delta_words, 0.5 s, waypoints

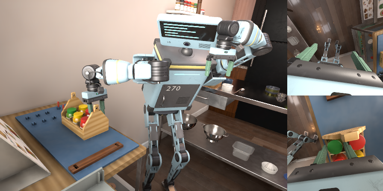R -193 433 849, 15 98 -13, -67 0 -74, 52. L 377 198 910, 0 100 0, -96 0 -26, 110. Base. Camera 529, 3 35 94, 100 -8 0

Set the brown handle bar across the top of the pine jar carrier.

R left 18 up 64 near 15 ccw 10 tipleft 1 open 3 L right 0 B500500500
